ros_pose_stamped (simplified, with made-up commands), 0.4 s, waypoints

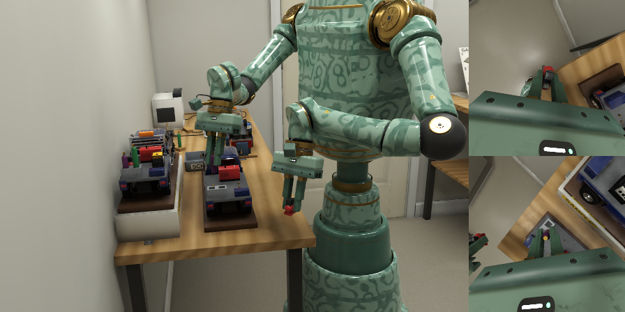R 489 79 981, 27 20 -94, 60 -80 1, 13. L 363 258 902, 26 16 -95, 52 -85 -1, 17. Base. Camera 805 1066 1348, -33 -88 -33, -93 37 -6
right_pose: {position: {x: 0.4886, y: 0.0787, z: 0.9812}, orientation: {x: -0.933, y: -0.314, z: -0.165, w: 0.052}}
right_gripper: {position: 0.0127}
left_pose: {position: {x: 0.3627, y: 0.2583, z: 0.9022}, orientation: {x: -0.951, y: -0.267, z: -0.147, w: 0.044}}
left_gripper: {position: 0.0172}
base: {forward: 0.0000, left: 0.0000, turn_left: 0.000}

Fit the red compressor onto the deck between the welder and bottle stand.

right_pose: {position: {x: 0.4981, y: 0.0832, z: 0.9577}, orientation: {x: -0.934, y: -0.314, z: -0.165, w: 0.052}}
right_gripper: {position: 0.0090}
left_pose: {position: {x: 0.3627, y: 0.2582, z: 0.9023}, orientation: {x: -0.951, y: -0.267, z: -0.147, w: 0.044}}
left_gripper: {position: 0.0123}
base: {forward: 0.0000, left: -0.0001, turn_left: 0.000}
